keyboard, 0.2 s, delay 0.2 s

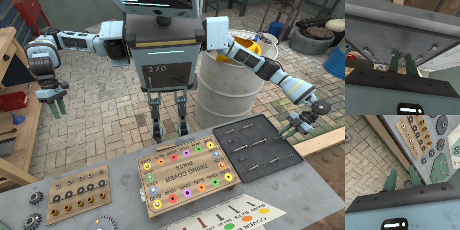R -514 571 494, 5 90 -42, -7 -42 -90, 33. L 565 775 497, -57 80 -21, 29 -5 -96, 19. Base. Camera 838, -2 77 64, 100 2 0

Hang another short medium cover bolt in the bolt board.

L> a16 r27 s4 k4 e6 l4 x19
